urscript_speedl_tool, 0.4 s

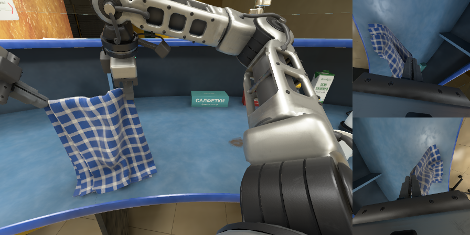R -124 137 403, -11 91 41, 23 42 -88, 4. L -321 138 350, 20 76 62, -20 -59 79, 2. Camera 408, 0 46 89, 100 0 0

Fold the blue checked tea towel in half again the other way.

speedl(in_tool([0.005, 0.043, -0.089, -0.15, 0.00, 0.00]), a=5) # right
rq_move(241) # right
speedl(in_tool([-0.030, -0.025, -0.094, 0.17, -0.05, -0.07]), a=5) # left
rq_move(255) # left
